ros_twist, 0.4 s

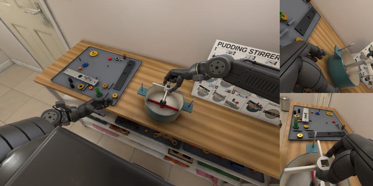R 468 55 175, -36 25 -90, 53 85 3, 14, tips 13 21 105, 12 58 105, 6 38 53, -9 35 47, -18 35 43. L 299 265 126, 29 -96 -3, -89 -29 36, 81, tips 13 10 103, 18 -89 104, 3 -90 105, -11 -90 102, -24 -88 86. Base. Camera 119 31 586, 54 24 -81, 41 -91 0

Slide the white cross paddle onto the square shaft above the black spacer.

right_twist: {linear: {x: 0.002, y: 0.003, z: -0.017}, angular: {x: 0.00, y: 0.00, z: -0.02}}
right_gripper: {position: 0.000}
right_thumb: {thumb_x: 0.000, thumb_y: 0.000, thumb_z: 0.000}
right_index: {index_x: 0.000, index_y: 0.000, index_z: 0.000}
right_middle: {middle_x: 0.000, middle_y: 0.000, middle_z: 0.000}
right_ring: {ring_x: 0.000, ring_y: 0.000, ring_z: 0.000}
right_little: {little_x: 0.000, little_y: 0.000, little_z: 0.000}
left_twist: {linear: {x: 0.000, y: 0.000, z: 0.000}, angular: {x: 0.00, y: 0.00, z: 0.00}}
left_gripper: {position: 0.081}
left_thumb: {thumb_x: 0.000, thumb_y: 0.000, thumb_z: 0.000}
left_index: {index_x: 0.000, index_y: 0.000, index_z: 0.000}
left_middle: {middle_x: 0.000, middle_y: 0.000, middle_z: 0.000}
left_ring: {ring_x: 0.000, ring_y: 0.000, ring_z: 0.000}
left_little: {little_x: 0.000, little_y: 0.000, little_z: 0.000}
cmd_vel: {linear: {x: 0.000, y: 0.000}, angular: {z: 0.000}}
